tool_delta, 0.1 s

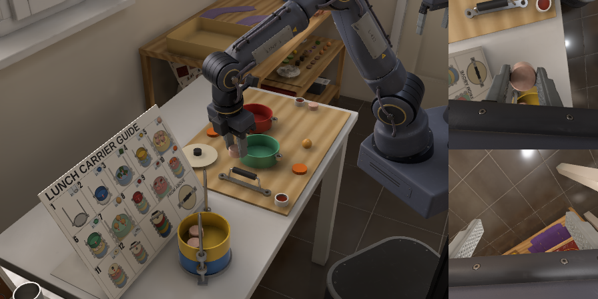R 711 640 1624, 0 100 0, -88 0 -48, 110. L 23 681 969, 14 98 14, 69 0 -72, 34. Base. Camera 918, -1 58 82, 100 1 0

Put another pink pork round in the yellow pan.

L451518483499499501496 B500500500
